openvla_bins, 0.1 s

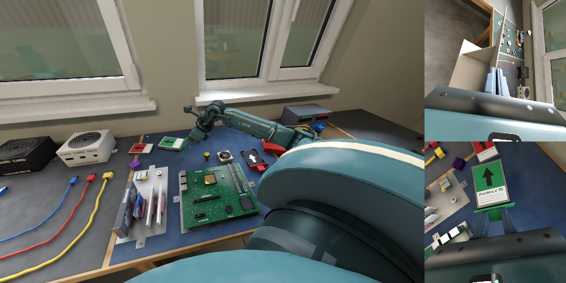R -108 11 616, -58 57 58, 18 -60 78, 27. L -550 198 -211, -68 29 68, -2 -93 38, 2. Base. Head -42 38. Camera 463, 0 -79 -62

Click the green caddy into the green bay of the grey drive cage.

128 127 128 128 128 128 3 128 128 128 128 128 128 1 128 128 128 128 128
